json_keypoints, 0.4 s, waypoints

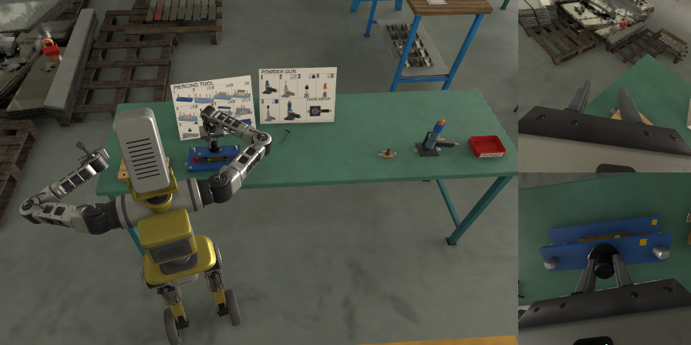R 472 -276 139, 0 -1 -100, 13 99 -1, 30. L 484 278 246, 79 32 -53, 38 -92 0, 48. Base. Camera -785 -128 1518, 59 -18 -79, -30 -95 -1
{"right": {"points": [471.8, -274.9, 259.1, 469.0, -300.1, 139.2, 475.3, -251.0, 138.9]}, "left": {"points": [389.4, 238.7, 309.4, 496.6, 246.2, 246.2, 470.7, 308.8, 246.1]}, "base": [0.0, 0.0, 0.000]}

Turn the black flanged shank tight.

{"right": {"points": [472.0, -274.6, 259.1, 463.8, -281.0, 139.1, 480.6, -270.1, 139.0]}, "left": {"points": [389.4, 238.8, 309.4, 496.6, 246.3, 246.1, 470.6, 308.9, 246.0]}, "base": [-0.2, 0.0, 0.000]}
